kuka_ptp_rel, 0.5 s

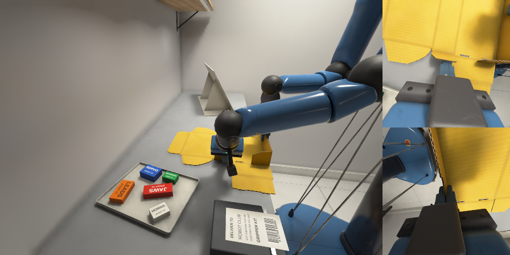R joints -27 4 88 1 -94 -63, 411 -43 40, -4 0 -100, 100 -1 -4, 7. L joints 6 28 47 35 -81 -103, 574 139 42, -1 -57 -82, -100 0 1, 0. Torso joints 786. Base. Camera 595 693 423, 16 -89 -44, -98 -18 0

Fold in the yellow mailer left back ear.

R: PTP_REL {A1 -0.19, A2 0.26, A3 -0.52, A4 -0.32, A5 -0.10, A6 0.15}
R: GRIP(0.0)
L: PTP_REL {A1 -7.13, A2 -0.03, A3 -0.39, A4 -5.50, A5 4.91, A6 7.02}
